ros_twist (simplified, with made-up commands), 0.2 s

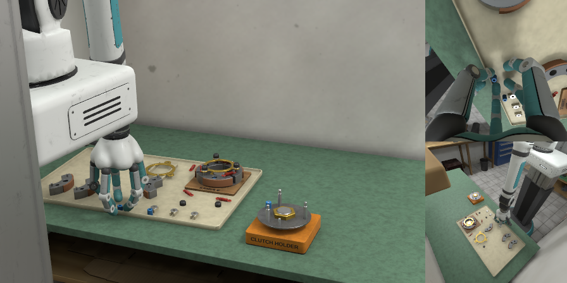R 450 183 23, 0 0 -100, 47 -88 0, 24, tips 0 -18 147, 33 -11 147, 14 20 147, -10 15 146, -29 -9 146. Base. Camera -559 -677 667, 79 49 -37, 52 -85 -2

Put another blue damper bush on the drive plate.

twist: {linear: {x: 0.000, y: 0.000, z: 0.000}, angular: {x: 0.00, y: 0.00, z: 0.00}}
gripper: {position: 0.020}
thumb: {thumb_x: 0.000, thumb_y: 0.018, thumb_z: 0.000}
index: {index_x: 0.000, index_y: 0.000, index_z: 0.000}
middle: {middle_x: 0.000, middle_y: 0.000, middle_z: 0.000}
ring: {ring_x: 0.006, ring_y: -0.011, ring_z: 0.000}
little: {little_x: 0.000, little_y: 0.000, little_z: 0.000}
cmd_vel: {linear: {x: 0.000, y: 0.000}, angular: {z: 0.00}}
